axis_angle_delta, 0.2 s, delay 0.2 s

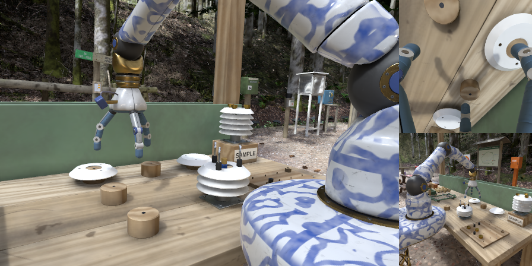R 585 163 107, -1 0 -100, 100 -5 -1, 138, tips 0 -77 146, 67 38 146, -67 38 147. Camera -109 438 266, 80 -57 -16, -58 -82 4

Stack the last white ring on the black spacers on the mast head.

position: 6.1 5.2 -3.7; rotation: 0.01 -0.03 -1.00 16.8; gripper: 13.9; thumb: 0.0 0.0 0.1; index: 0.0 0.0 0.0; middle: 0.0 0.0 0.0
